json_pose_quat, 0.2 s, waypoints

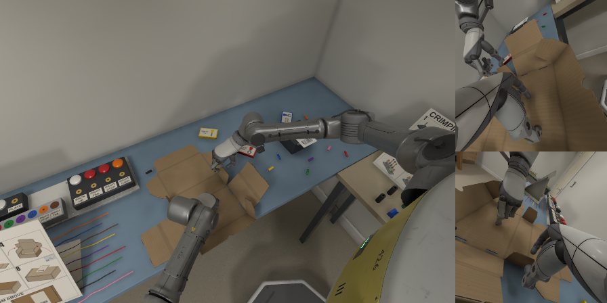R 620 -169 59, 4 8 -100, 42 90 8, 14, tips 16 29 122, 18 73 124, 7 47 80, -11 43 71. L 532 2 18, 0 6 -100, -18 98 5, 43, tips 12 -10 131, 16 -91 132, 6 -47 80, -11 -44 71. Base. Camera 224 261 927, 40 -46 -79, -74 -67 2
{"right": {"position": [0.620, -0.169, 0.059], "rotation": [0.009, 0.215, 0.976, 0.041], "gripper": 0.014, "thumb": [0.016, 0.029, 0.122], "index": [0.018, 0.073, 0.124], "middle": [0.007, 0.047, 0.080], "ring": [-0.011, 0.043, 0.071]}, "left": {"position": [0.532, 0.002, 0.018], "rotation": [0.002, -0.090, 0.996, 0.028], "gripper": 0.043, "thumb": [0.012, -0.010, 0.131], "index": [0.016, -0.091, 0.132], "middle": [0.006, -0.047, 0.080], "ring": [-0.011, -0.044, 0.071]}, "base": [0.000, 0.000, 0.000]}

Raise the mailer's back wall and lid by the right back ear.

{"right": {"position": [0.622, -0.168, 0.049], "index": [0.017, 0.072, 0.124], "middle": [0.007, 0.047, 0.081]}, "left": {"position": [0.530, 0.005, 0.001], "rotation": [-0.004, -0.091, 0.994, 0.055], "gripper": 0.050, "index": [0.016, -0.106, 0.132], "ring": [-0.011, -0.044, 0.072]}}
